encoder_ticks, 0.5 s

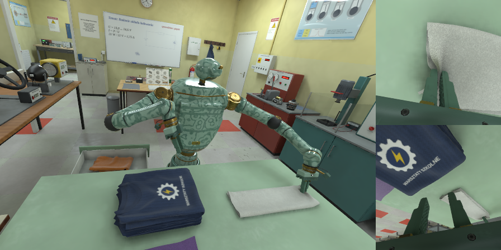R joints 62 57 -39 138 -137 108 154, 420 -184 1020, 34 36 -87, -85 52 -12, 33. L joints 70 59 -74 53 -107 70 -30, 571 538 803, 27 -10 -96, -1 -99 10, 6. Torso joints 289. Base. Camera 1074 -375 1459, -87 28 -41, 25 96 13
2752,2701,1603,3614,489,3276,3799,33,2848,2716,1209,2647,833,2842,1708,6,289,0,0,2048

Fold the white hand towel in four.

2752,2702,1603,3615,489,3275,3799,33,2868,2730,1211,2660,839,2879,1695,4,290,0,0,2048
